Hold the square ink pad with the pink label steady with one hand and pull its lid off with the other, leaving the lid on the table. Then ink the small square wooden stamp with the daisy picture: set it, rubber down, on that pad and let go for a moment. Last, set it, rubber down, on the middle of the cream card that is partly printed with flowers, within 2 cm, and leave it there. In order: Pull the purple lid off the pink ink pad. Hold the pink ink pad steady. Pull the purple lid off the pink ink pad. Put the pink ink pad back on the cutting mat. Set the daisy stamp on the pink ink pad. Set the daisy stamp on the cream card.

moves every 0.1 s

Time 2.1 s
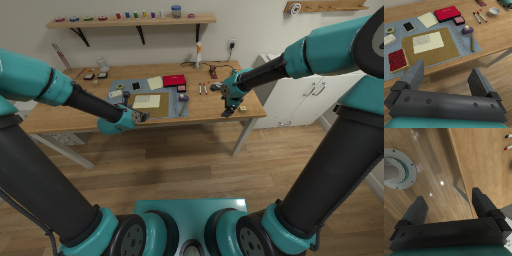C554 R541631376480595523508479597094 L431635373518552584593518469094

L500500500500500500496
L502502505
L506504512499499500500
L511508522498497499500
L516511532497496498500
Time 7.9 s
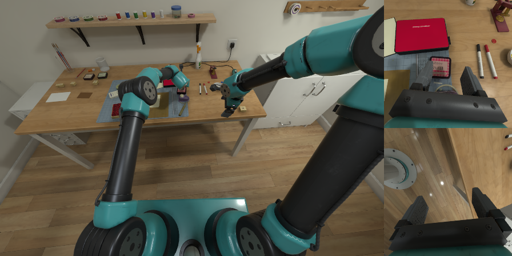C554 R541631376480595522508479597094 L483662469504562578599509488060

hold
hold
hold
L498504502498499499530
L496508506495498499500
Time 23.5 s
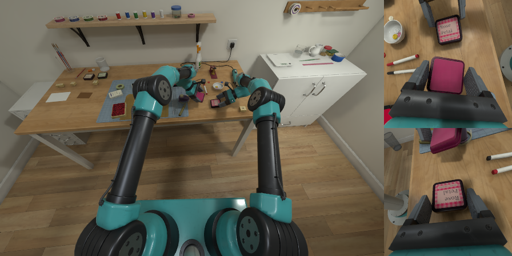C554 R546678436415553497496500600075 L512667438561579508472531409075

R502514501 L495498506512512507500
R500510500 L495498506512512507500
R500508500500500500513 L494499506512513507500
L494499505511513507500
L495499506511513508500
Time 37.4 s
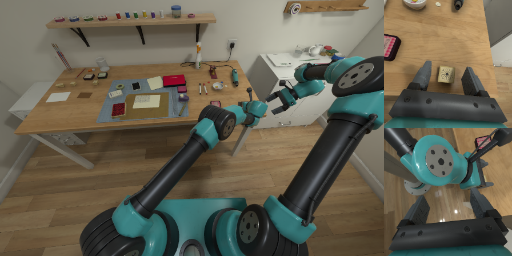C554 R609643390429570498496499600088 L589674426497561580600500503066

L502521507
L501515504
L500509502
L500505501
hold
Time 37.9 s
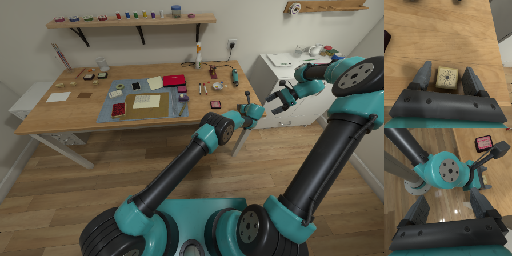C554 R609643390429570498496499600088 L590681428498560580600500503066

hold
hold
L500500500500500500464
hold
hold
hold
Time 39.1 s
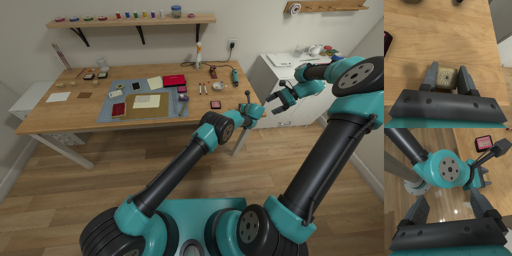C554 R609643390429570498496499600088 L589679428498560580600500503041

L494471503
L490464505
L479464510
L468473516500499500500
L459485521
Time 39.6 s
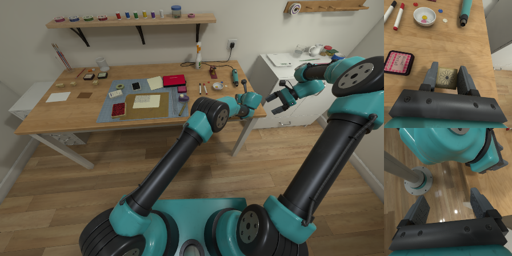C554 R609643390429570498496499600088 L578663434497560580600500504041

L456494523500499500500
L454499524500498500500
L453500524
L454500523500499500500
L453501523500499500500
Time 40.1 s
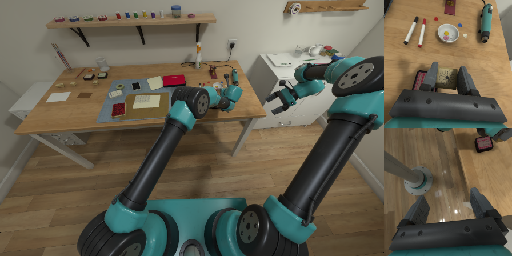C554 R609643390429570498496499600088 L552662446495560580600500506041

L453500524500498500500
L453500524
L454499523500499500500
L453500523500498500500
L454500523
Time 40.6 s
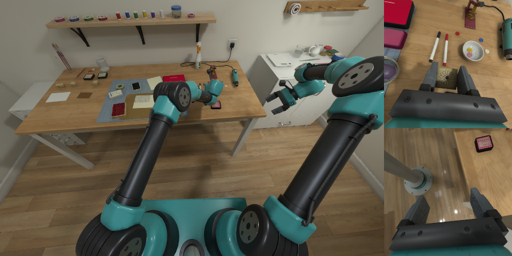C554 R609643390429570498496499600088 L527662459493560580600500509041

L454499524500499500500
L454500524500499500500
L454500523500498500500
L454500523
L454500523500499500500
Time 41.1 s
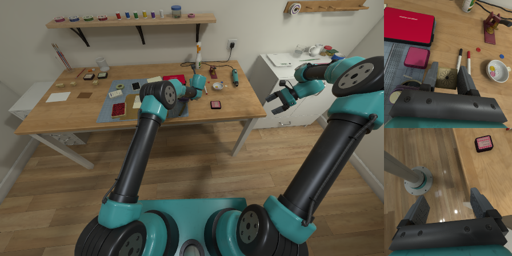C554 R609643390429570498496499600088 L501662472491560579599500512041

L453501523500499500500
L456502523500498500500
L459509521
L466517517501499500500
L477524511
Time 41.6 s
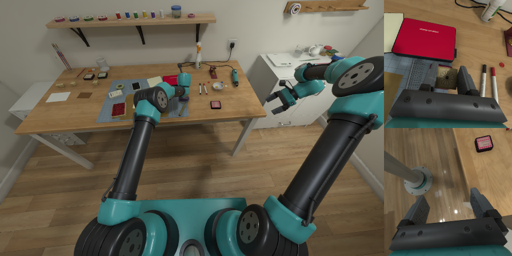C554 R609643390429570498496499600088 L479668482489560579599500514041

L489524506
L495519503
L498512502
L499506501
hold
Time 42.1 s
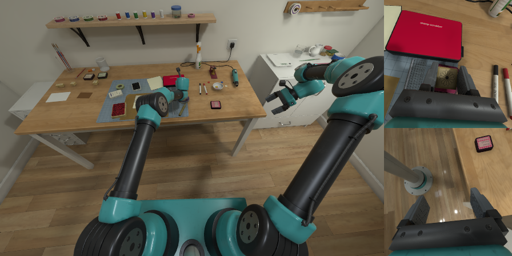C554 R609643390429570498496499600088 L477675483489560579599500514041

hold
L500501500
L500503500
L500505500
L500505500
L500505500
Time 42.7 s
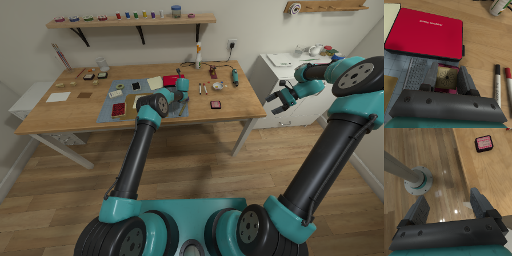C554 R609643390429570498496499600088 L477677483489560579599500514041

L500505500
L500507500
L500500500
hold
hold
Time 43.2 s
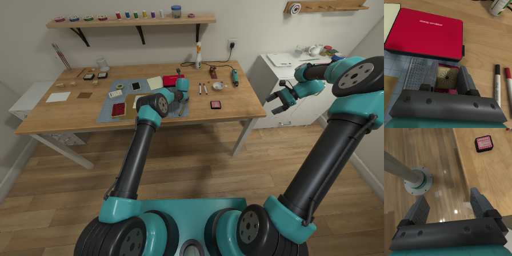C554 R609643390429570498496499600088 L477677483489560579599500514041

hold
hold
hold
L500500500500500500517
hold
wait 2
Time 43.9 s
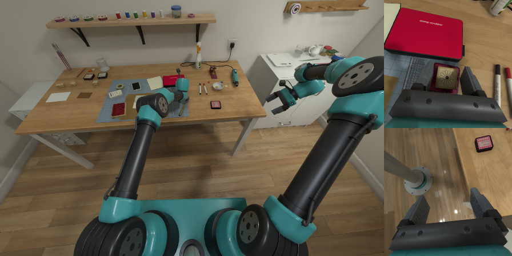C554 R609643390429570498496499600088 L477677483489560579599500514058

hold
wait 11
L500500500500500500472
hold
hold
hold
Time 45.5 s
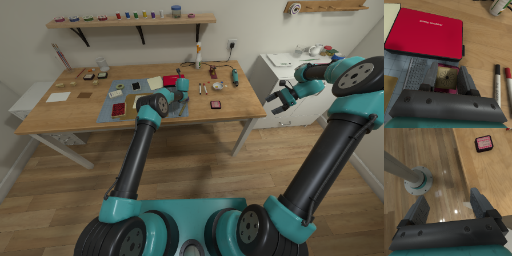C554 R609643390429570498496499600088 L477677483489560579599500514041

hold
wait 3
L497493499
L493486497
L484480492500498500500
L474479487500496500500
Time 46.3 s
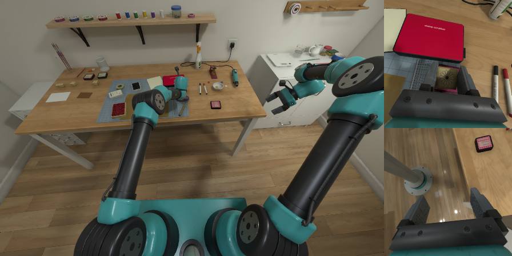C554 R609643390429570498496499600088 L474672482488560579599500515041

L463484483499494500500
L457493479499492500500
L454499478500491499500
L453500478500491499500
L452500478499491500500
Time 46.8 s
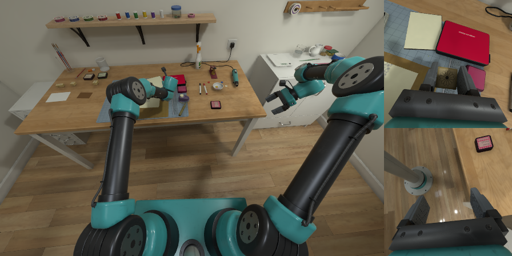C554 R609643390429570498496499600088 L451667471477560577596499529041

L453500477499490500500
L453500477500490500500
L454501478500491500500
L453501478500491500500
L455502478500491500500
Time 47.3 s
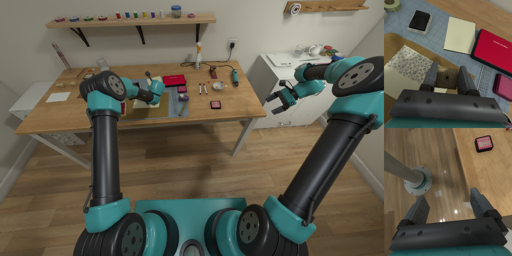C554 R609643390429570498496499600088 L425667458464560571589499545041

L459508480500492500500
L464516483499493500500
L477521489
L488523494
L494519497
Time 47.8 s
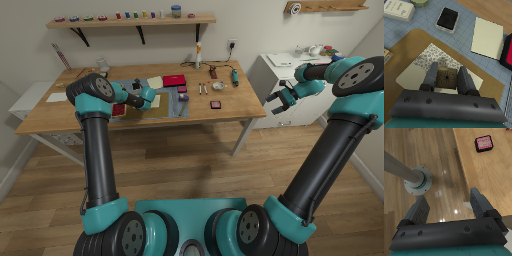C554 R609643390429570498496499600088 L409676450457561567584500554041

L497512499
L499505500
hold
hold
L501500499
L503501498
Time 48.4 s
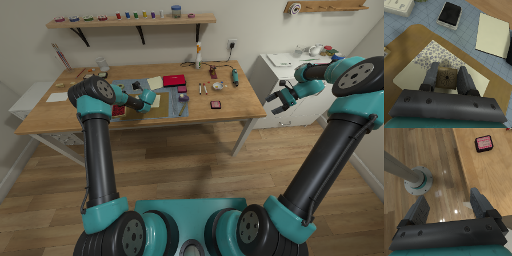C554 R609643390429570498496499600088 L409679450458561567584500554041

L504502498
L503502499
L502502500
L501502500
L500502500500500501523
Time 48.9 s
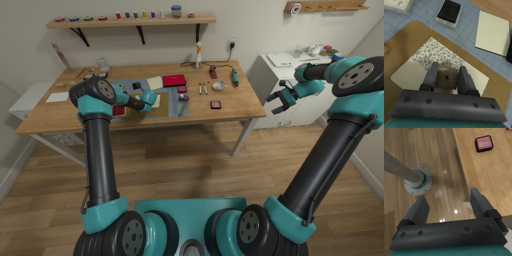C554 R609643390429570498496499600088 L410680449458561567584500554041

hold
hold
hold
hold
hold
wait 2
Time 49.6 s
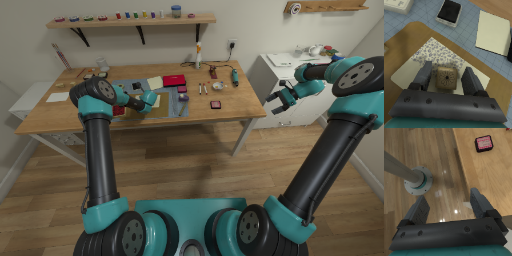C554 R609643390429570498496499600088 L410680449457560567584500554064

L501492498
L503482496
L506470490
L509463485
L513460480
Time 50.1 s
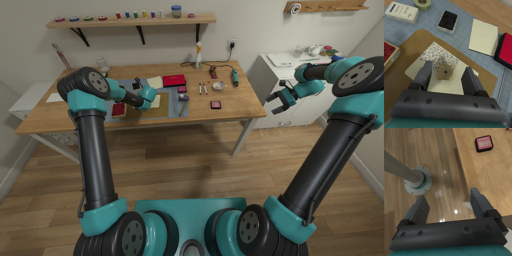C554 R609643390429570498496499600088 L413667444457560567584500554064

L515463476
L514468478
L510476483
L507484488
L504490492
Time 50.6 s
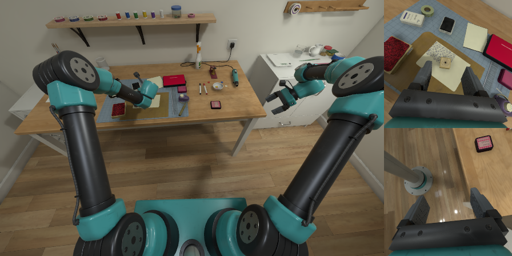C554 R609643390429570498496499600088 L419653434457560567584500554064

L502495497
hold
hold
hold
hold
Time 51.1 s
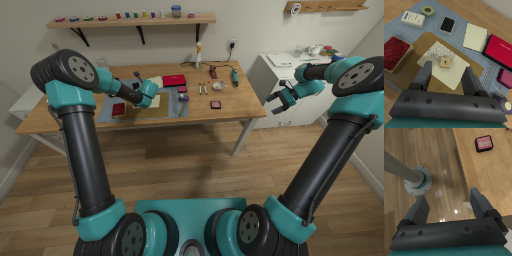C554 R609643390429570498496499600088 L420652434457560567584500554064

hold
hold
hold
hold
hold
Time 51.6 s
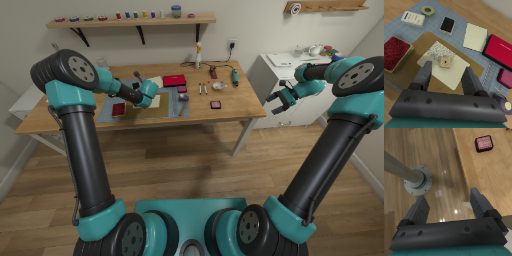C554 R609643390429570498496499600088 L420652434457560567584500554064

done
